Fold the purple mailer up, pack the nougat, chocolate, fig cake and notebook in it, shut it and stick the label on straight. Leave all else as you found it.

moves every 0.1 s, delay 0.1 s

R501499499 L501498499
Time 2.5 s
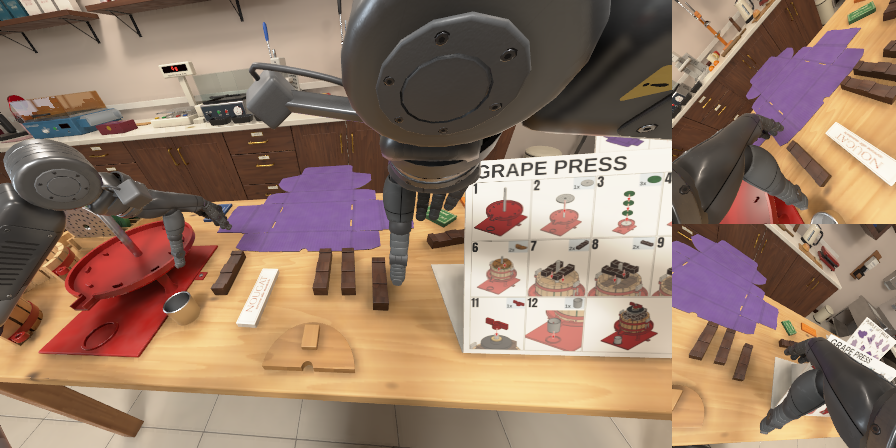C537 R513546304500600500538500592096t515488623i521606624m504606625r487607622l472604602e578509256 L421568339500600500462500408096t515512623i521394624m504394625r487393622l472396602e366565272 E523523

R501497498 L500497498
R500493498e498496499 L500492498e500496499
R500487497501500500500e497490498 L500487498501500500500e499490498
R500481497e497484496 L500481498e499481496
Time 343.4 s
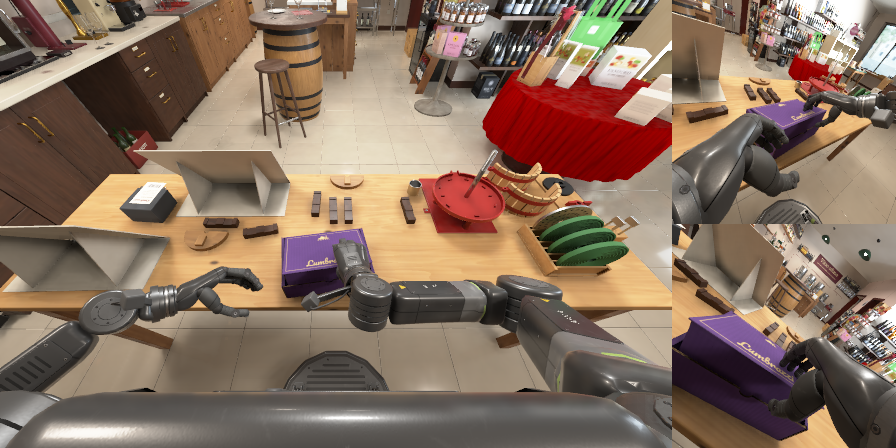C552 R499636322495597525483475595055t513511625i521580626m503582626r488577622l472575609e585607288 L448623297579558480476500403044t515483624i521423625m504423625r487423622l472421609e369584214 E500552

R502514494495500499500t502499500i500505499m501503499l501509500
R502513495i500501500l501505500
R502511496t501501500i500499500l500502500
R501509498m500497500l500501500
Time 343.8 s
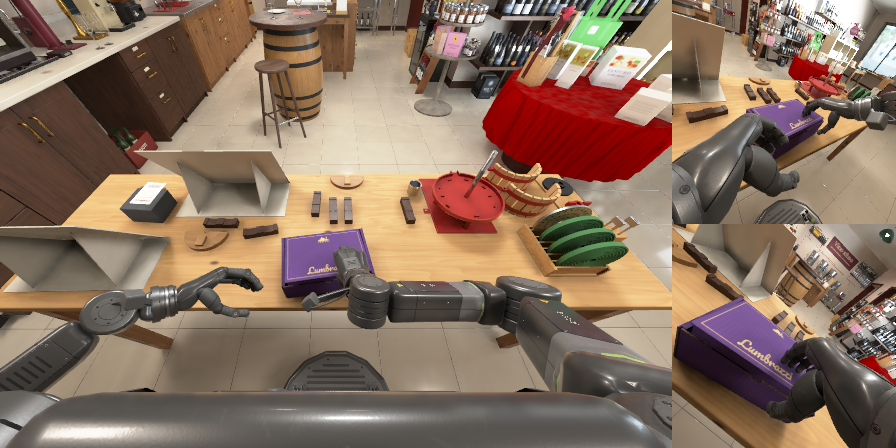C552 R500641319496598519482481596063t515509625i521586626m504588625r488585622l473586609e585608287 L448624297579558480476500403044t515483624i521423625m504423625r487423622l472421609e369585214 E500552

R501508499i500498500m500497500
R501508499m500496501
R502506499i500498500
hold
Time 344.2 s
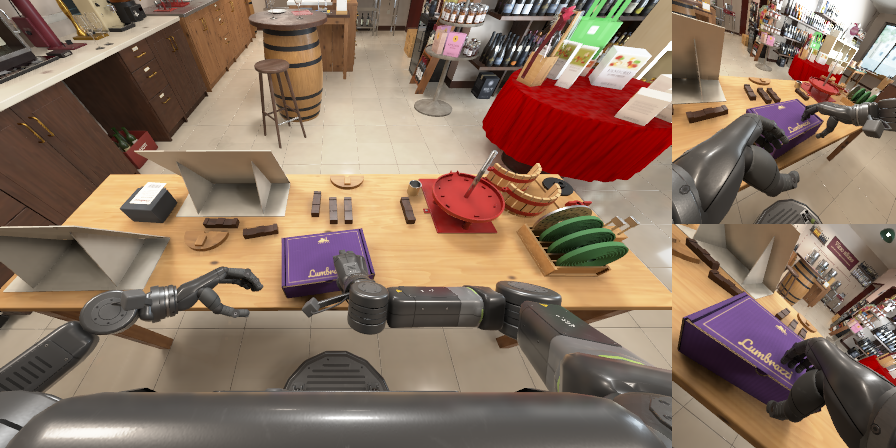C552 R500644319496598519482480596060t515509625i521584626m504586625r488585622l472587609e586609286 L448624297579558480476500403044t515483624i521423625m504423625r487423622l472421609e369585215 E500552

R502501500m500497500
R501497501m500496500
R501486501i500501500
R501472501e497493511
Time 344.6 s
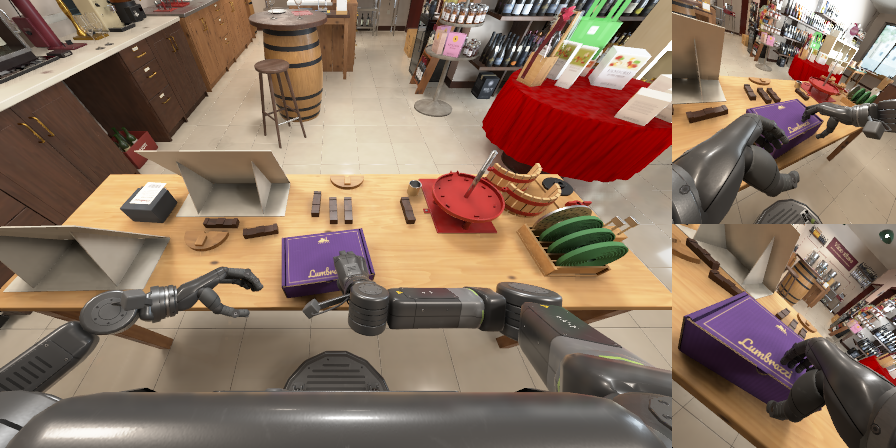C552 R500644319497598519482480596060t515509625i521583626m504585625r488585622l472587609e586609286 L448624297579558480476500403044t515483624i521423625m504423625r487423622l472421609e369585215 E500552

R501460501m500501500e495489516
R501457501e493489517
R501471501e494493511
R501488501
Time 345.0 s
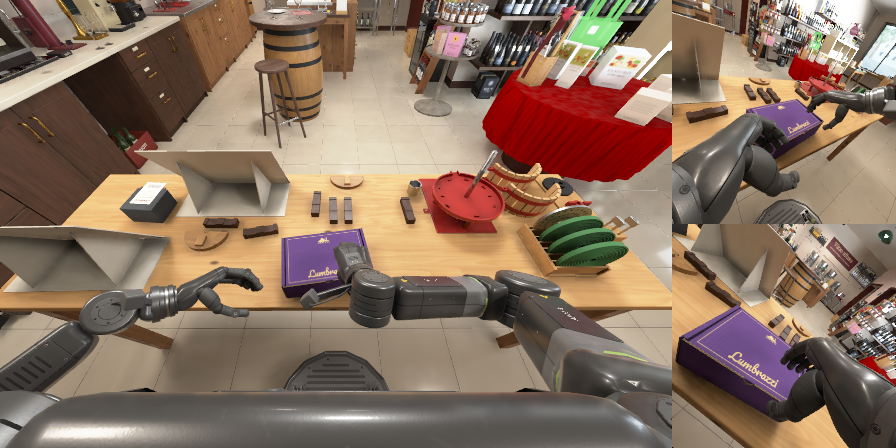C552 R500628319496598519482481596059t515509625i521584626m504583625r488585622l472587609e583605292 L448624297579558480476500403044t515483624i521423625m504423625r487423622l472421609e369585214 E500552

hold
hold
hold
R504493506501501501500t500505500i500495500m500494500r500495500l500494500 L501501503502500503500
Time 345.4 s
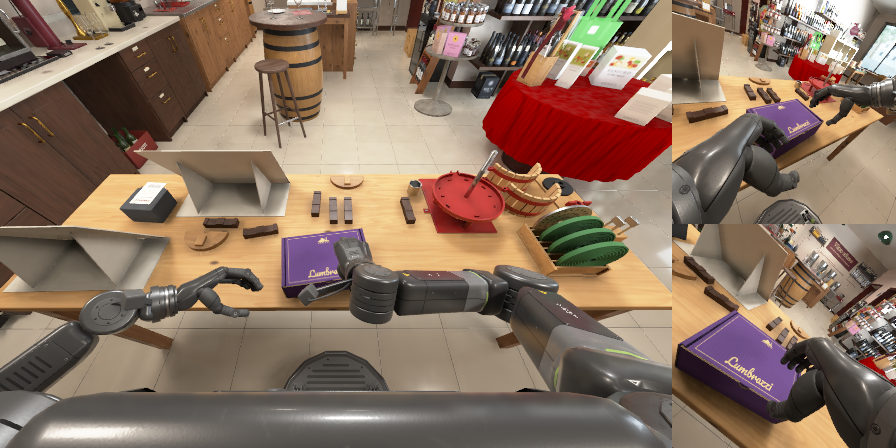C552 R500627319496598519482481596059t515509625i521584626m504584625r488585622l472587609e583605292 L448624297579558480476500403044t515483624i521423625m504423625r487423622l472421609e369585215 E500552

R507485513503501501500t500511500i500489500m500489500r500489500l500489500 L501502506504499506500
R512473523505503500500t500511500i500488500m500488500r500488500l500488500 L501502511507498510500e491488512
R515464531506504500500t500511500i500489500m500493500r500489499l500490500 L501503514510497514500
R517458535507505501500t500503500m500495500l500495500e508477515 L502504515512496516500
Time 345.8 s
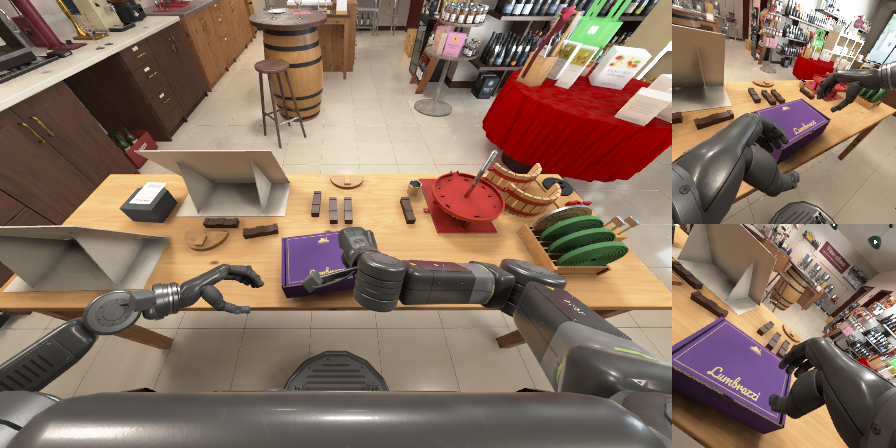C552 R504618327497597525486475596035t515521625i521571626m504571625r488572622l472573609e585600295 L448625300572569488477506403044t515483624i521423625m504423625r487423622l472421609e366580219 E500552

R517456536507505501500t500503500e509475515 L502504515513496516500
R518456536508505500500t500503499i500497499r500499500l500499500 L502504515513496516500
R518456536508504500500t501511497i500494498m500497499 L501504515513496516500
R518457536508504501500t500502500i500499500m499500500 L501505515513496516500
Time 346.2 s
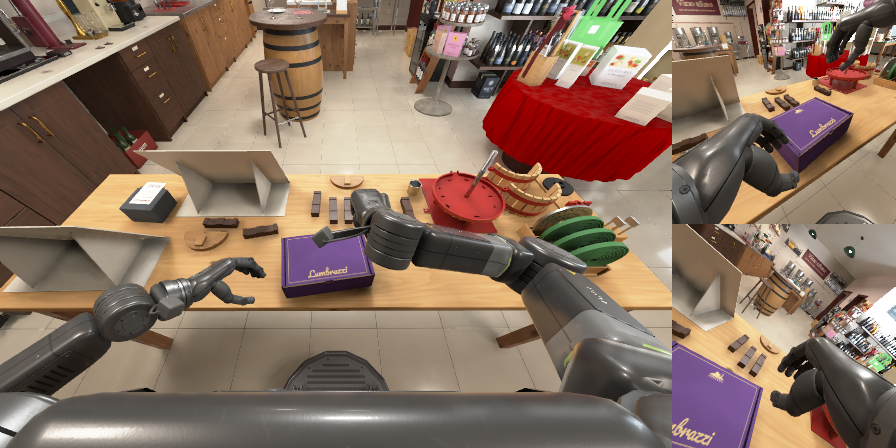C552 R510602340498594534492466594028t515525624i521567625m504569625r488569621l472571609e588593299 L448627306557582502480517403044t515483624i521423625m504423625r487423622l472421609e368584219 E500552

R518456536508505501500t500505499i500498500m500498500 L501505516513496517500
R518456536507505501500t500496501i500503501m500501500e505475510 L501505518513495517500
R518456537508505501500t500497501e505475509 L500505520513495517500
R518456537508505501500m500501500e504476508 L500506518513496517500
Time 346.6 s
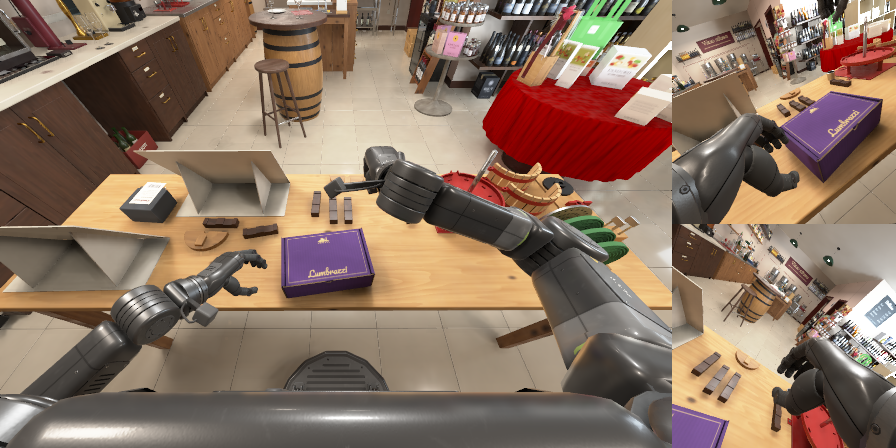C552 R517582356499590544498456590025t515527624i521567625m504568625r488569621l472570609e591581304 L447630314534591523480531407044t515483624i521423625m504423625r487423622l472421609e380603217 E500552

R517458535508505500500e503480507 L501507515512496517500
R514464530506504500500e500482507 L502506511511497515500
R512471523505503500500e500486505 L503505508510497512500
R507483513503502501500 L502503505506498508500
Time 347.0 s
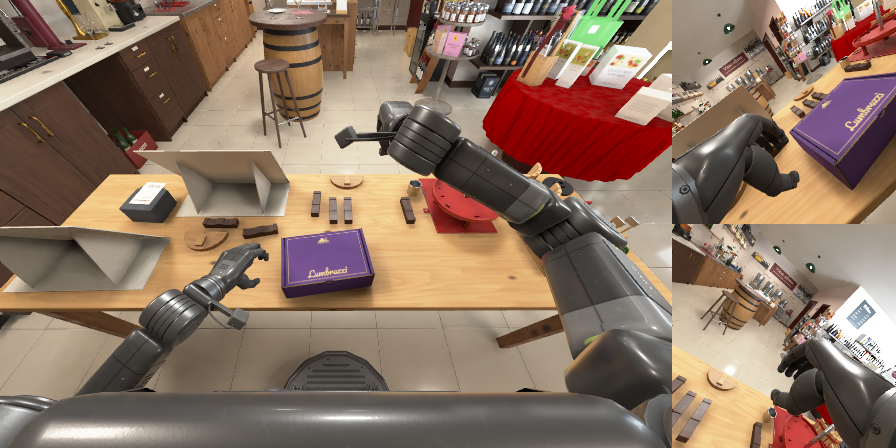C552 R523569368502586551503449586027t515525625i521567625m504568625r488569621l472570609e591575306 L446633320516592537477540411044t515483624i521423625m504423625r487423622l472421609e389611216 E500552

R504492506 L501501502503499504500
R501498502501500500500
hold
hold
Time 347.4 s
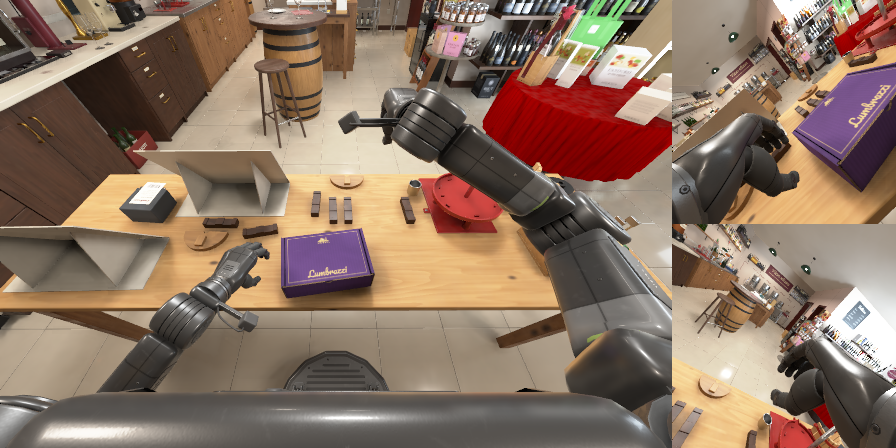C552 R524566371502585553504447585027t515525625i521567625m504568625r488569621l472570609e591573307 L446633321511591541477542412044t515483624i521423625m504423625r487423622l472421609e393615215 E500552

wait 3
R501500498 L499499499
hold
L500499499
hold
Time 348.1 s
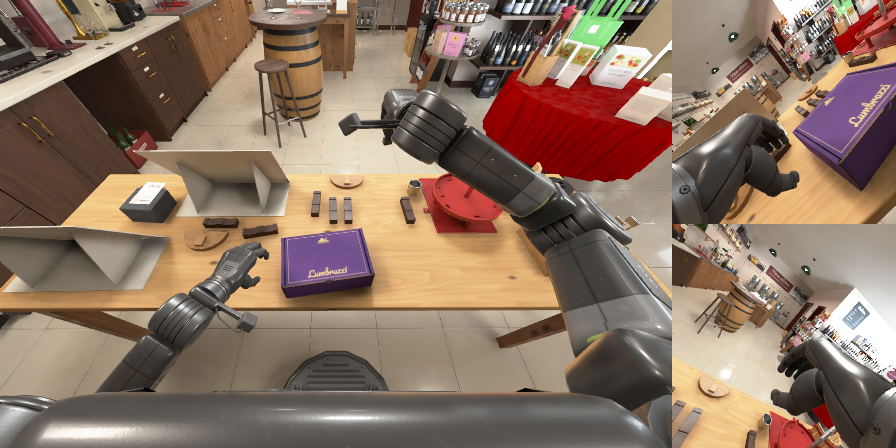C552 R524566370502585553504447585027t515525625i521567625m504568625r488569621l472570609e591573306 L446633320511591541477542412044t515483624i521423625m504423625r487423622l472421609e393614215 E500552

hold
B500501500
B500503500
L500499500 B500507500
B500511501
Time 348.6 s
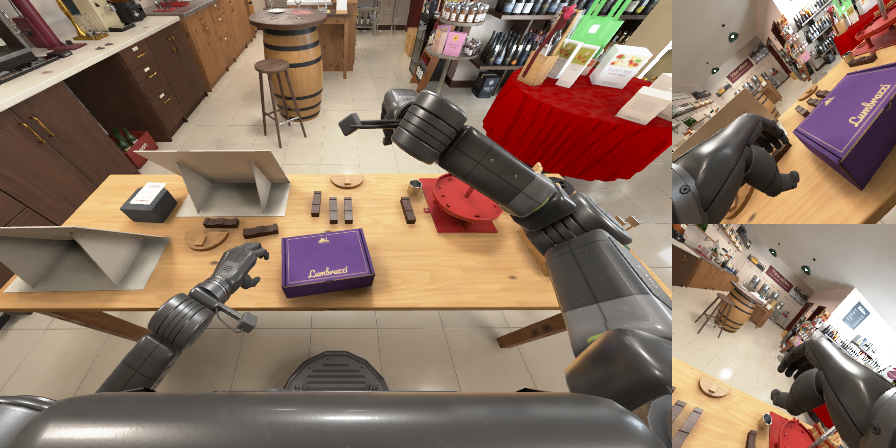C552 R524566370502585553504447585027t515525625i521567625m504568625r488569621l472570609e591573306 L446633320511591541477542412044t515483624i521423625m504423625r487423622l472421609e393614215 E500552

B499515501
B499519502
B499522502
B499525502
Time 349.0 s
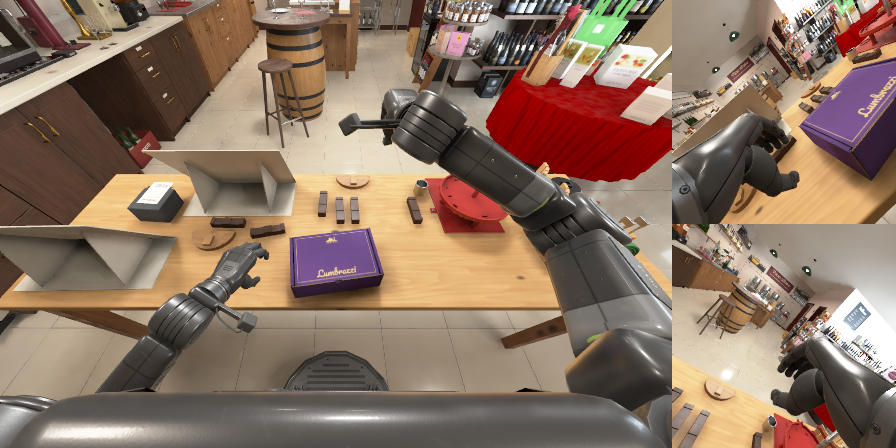C552 R524566370502585553504447585027t515525625i521567625m504568625r488569621l472570609e592573306 L446633320511591541477542412044t515483624i521423625m504423625r487423622l472421609e394614215 E500552

B499529502
B499533502
B499536502
B499539503
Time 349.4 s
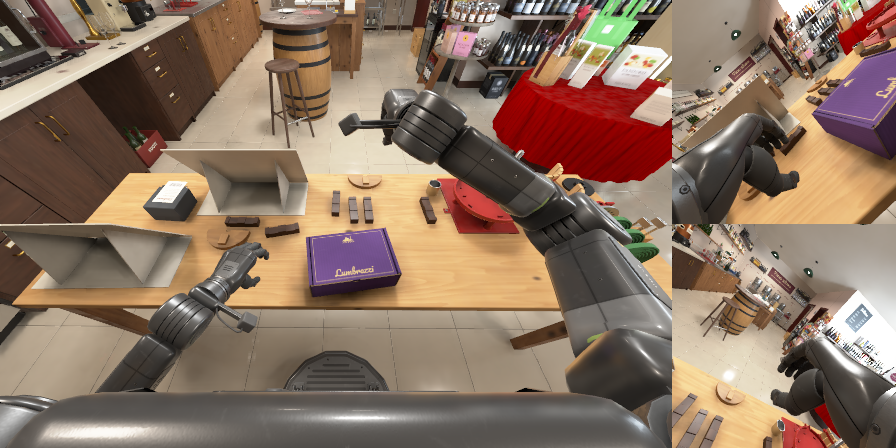C552 R524566370502585553504447585027t515525625i521567625m504568625r488569621l472570609e593573306 L446633320511591541477542412044t515483624i521423625m504423625r487423622l472421609e394614215 E500552

B499542503
B499545503
B499548503
B498551504
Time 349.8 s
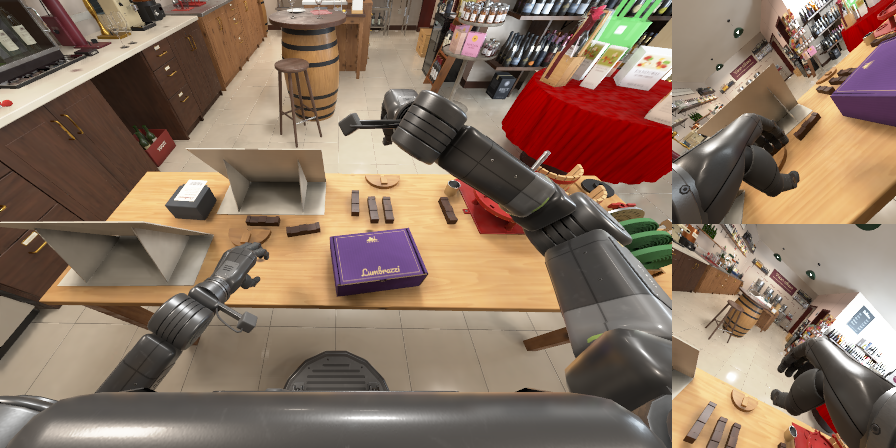C552 R524566370502585553504447585027t515525625i521567625m504568625r488569621l472570609e591573306 L446633320511591541477542412044t515483624i521423625m504423625r487423622l472421609e392614215 E500552

B498553504
B498555504
B498557504
B498560504
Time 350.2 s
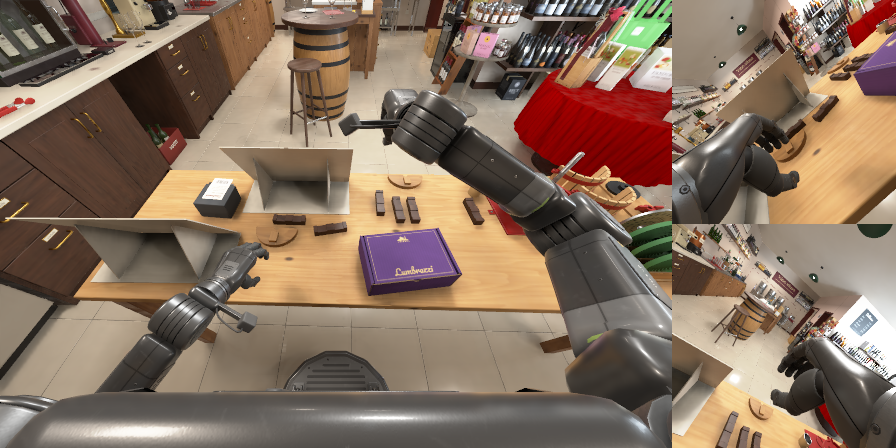C552 R524566370502585553504447585027t515525625i521567625m504568625r488569621l472570609e594573306 L446633320511591541477542412044t515483624i521423625m504423625r487423622l472421609e396614215 E500552

B498562505
B498564505
B498565505
B498566504
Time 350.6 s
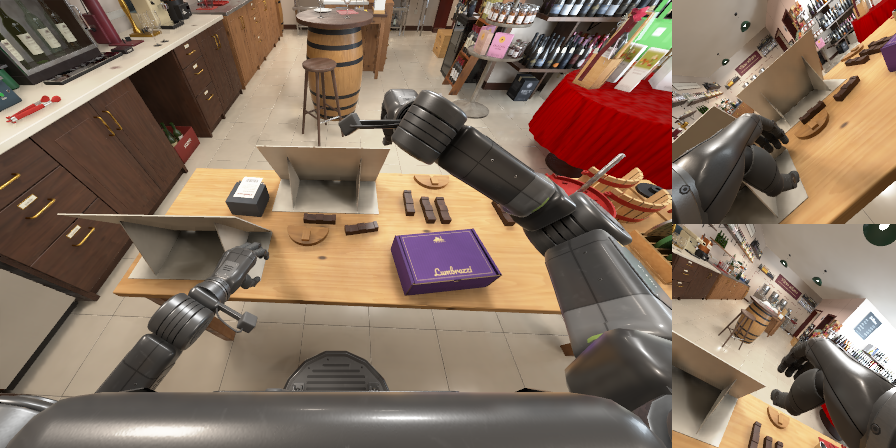C552 R524566370502585553504447585027t515525625i521567625m504568625r488569621l472570609e591573306 L446633320511591541477542412044t515483624i521423625m504423625r487423622l472421609e393614215 E500552

B498567505
B498569505
B498569505
B498570505
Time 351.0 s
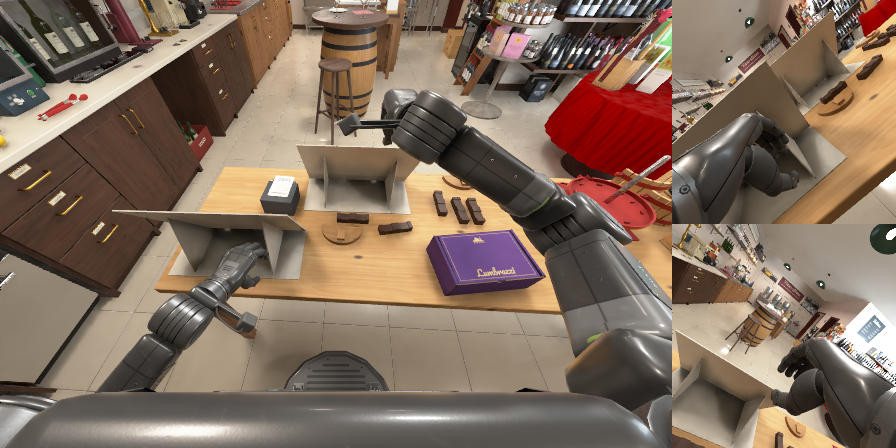C552 R524566370502585553504447585027t515525625i521567625m504568625r488569621l472570609e591573306 L446633320511591541477542412044t515483624i521423625m504423625r487423622l472421609e393614215 E500552

B498571505
B497571505
B497571505
B498570505
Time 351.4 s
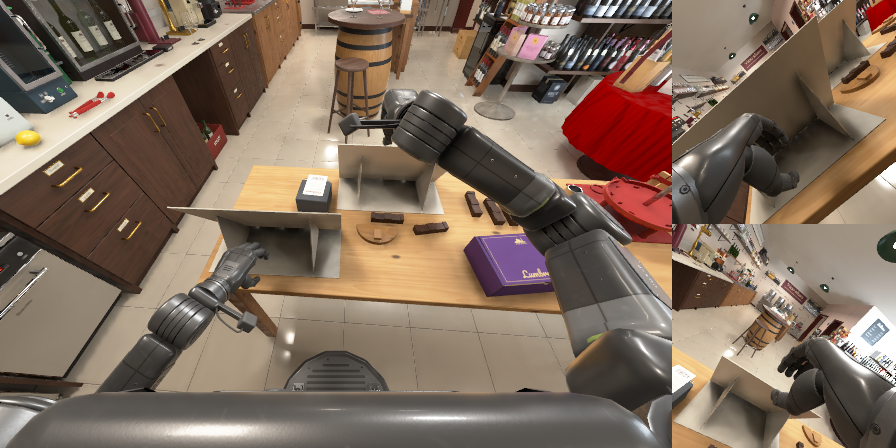C552 R524566370502585553504447585027t515525625i521567625m504568625r488569621l472570609e591573306 L446633320511591541477542412044t515483624i521423625m504423625r487423622l472421609e393614215 E500552

B498570505
B498569505
B498569505
B498568505
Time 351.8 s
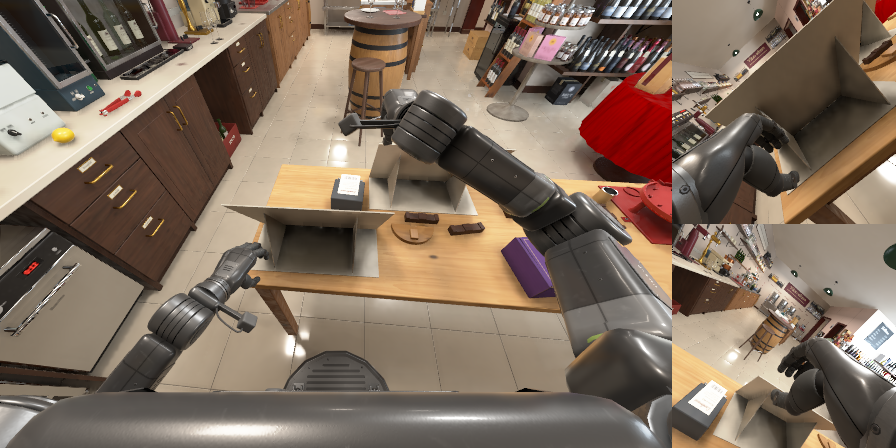C552 R524566370502585553504447585027t515525625i521567625m504568625r488569621l472570609e591573306 L446633320511591541477542412044t515483624i521423625m504423625r487423622l472421609e393614215 E500552

B498566505
B498564504
B498563504
B498562504
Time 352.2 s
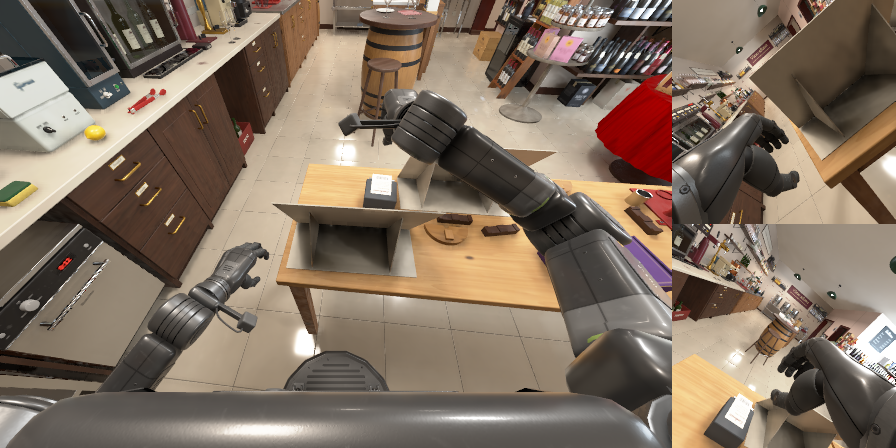C552 R524566370502585553504447585027t515525625i521567625m504568625r488569621l472570609e591573306 L446633320511591541477542412044t515483624i521423625m504423625r487423622l472421609e393614215 E500552

B498559505
B498558504
B498555504
B498553504
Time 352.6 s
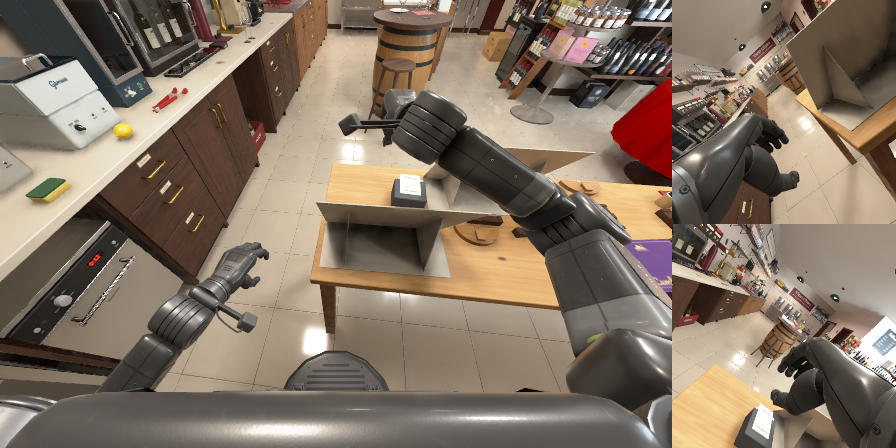C552 R524566370502585553504447585027t515525625i521567625m504568625r488569621l472570609e591573306 L446633320511591541477542412044t515483624i521423625m504423625r487423622l472421609e393614215 E500552

B498550504
B499547503
B499545503
B499542503
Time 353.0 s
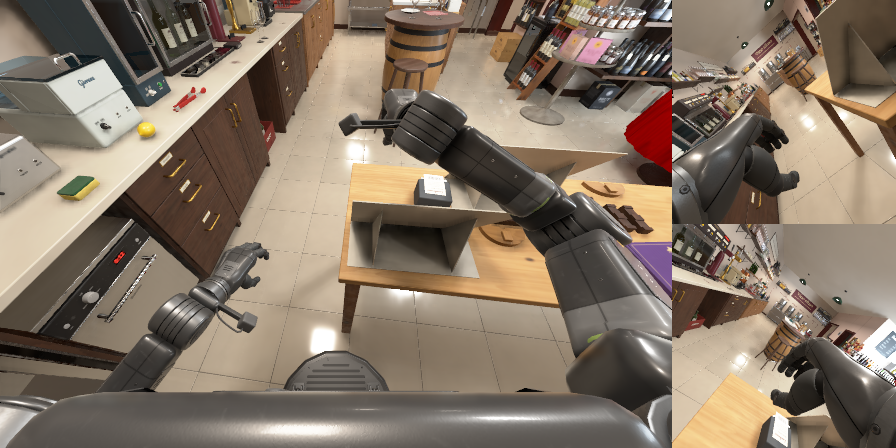C552 R524566370502585553504447585027t515525625i521567625m504568625r488569621l472570609e592573306 L446633320511591541477542412044t515483624i521423625m504423625r487423622l472421609e393614215 E500552

B499538503
B499535502
B499532502
B499529502
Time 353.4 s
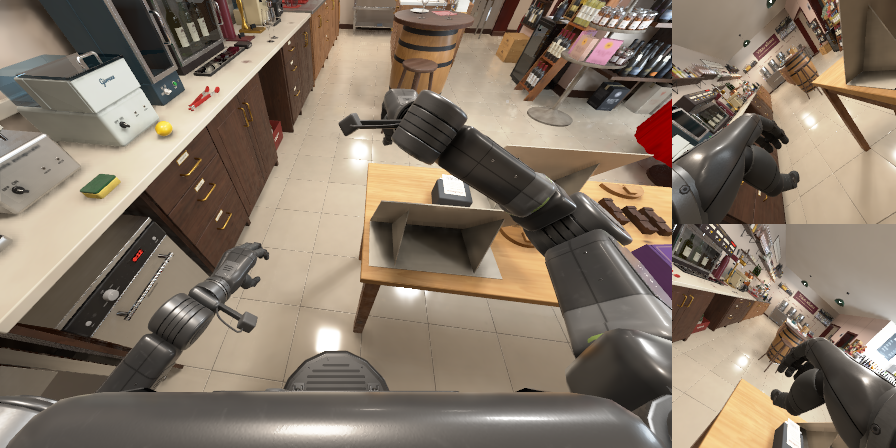C552 R524566370502585553504447585027t515525625i521567625m504568625r488569621l472570609e592573306 L446633320511591541477542412044t515483624i521423625m504423625r487423622l472421609e393614215 E500552

B499524502
B499521502
B499518501
B500514501
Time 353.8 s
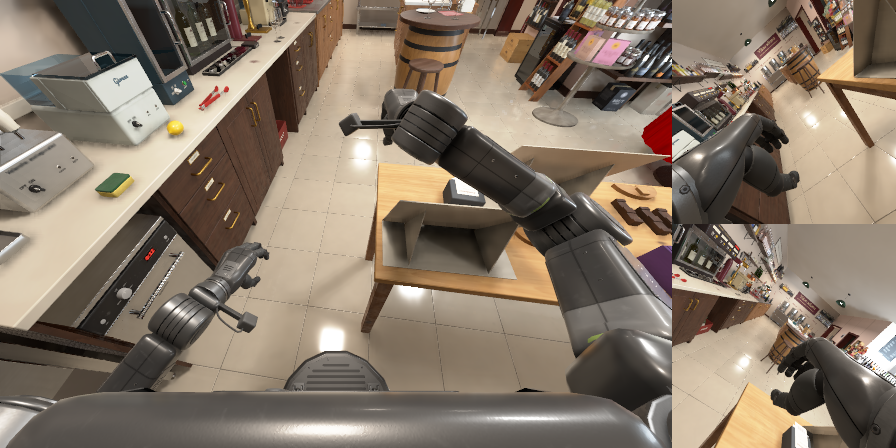C552 R524566370502585553504447585027t515525625i521567625m504568625r488569621l472570609e592573306 L446633320511591541477542412044t515483624i521423625m504423625r487423622l472421609e393614215 E500552

B500510501
B500506501
hold
hold
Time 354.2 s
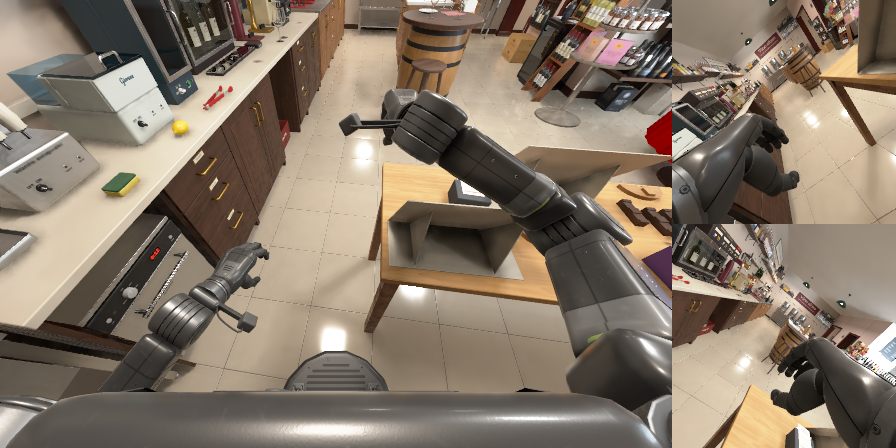C552 R524566370502585553504447585027t515525625i521567625m504568625r488569621l472570609e592573306 L446633320511591541477542412044t515483624i521423625m504423625r487423622l472421609e394614215 E500552

hold
hold
hold
hold
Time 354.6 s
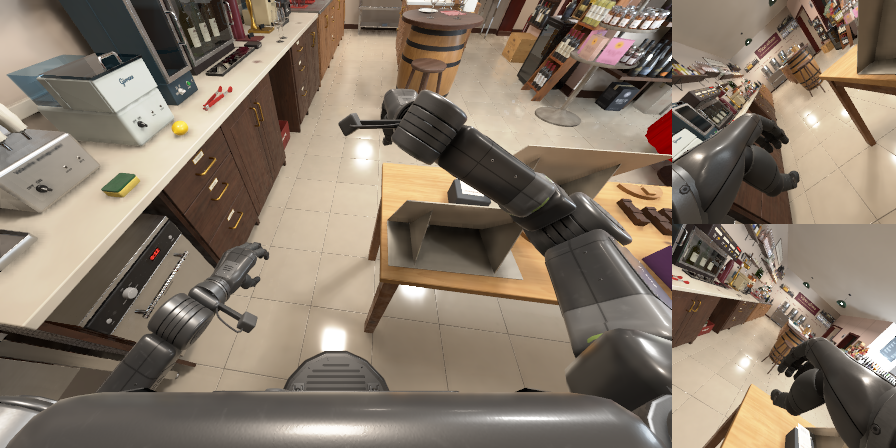C552 R524566370502585553504447585027t515525625i521567625m504568625r488569621l472570609e591573306 L446633320511591541477542412044t515483624i521423625m504423625r487423622l472421609e393614215 E500552

B501502498
B504505495
B507509490
B511512486
